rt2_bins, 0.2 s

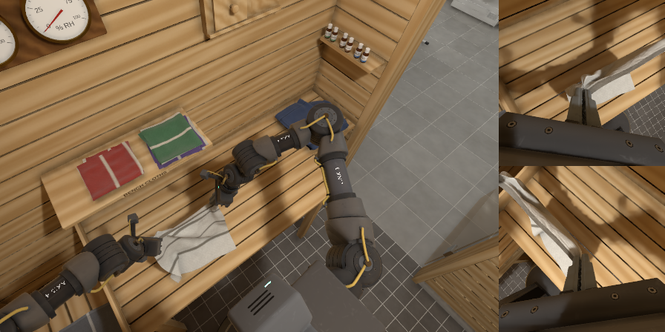R 524 -160 260, 28 36 -89, 79 -62 0, 2. L 539 79 259, 31 -33 -89, -72 -70 0, 3. Base. Camera 122 47 1189, 39 -37 -85, -66 -75 2

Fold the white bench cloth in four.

0 142 127 113 135 122 126 255 142 128 113 121 121 123 255 128 128 128
